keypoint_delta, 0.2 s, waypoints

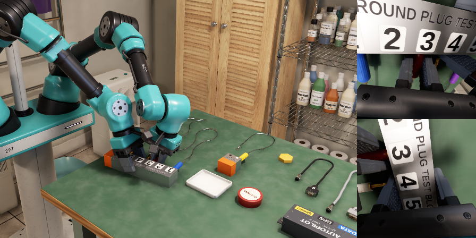R -123 667 1049, 30 94 -17, -49 0 -87, 52. L -52 665 1070, -25 97 5, -84 -25 48, 14. Camera 694, 1 44 90, 100 -2 0

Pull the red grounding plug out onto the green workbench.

R500500500495500491505500509 L504500518514503491490496507
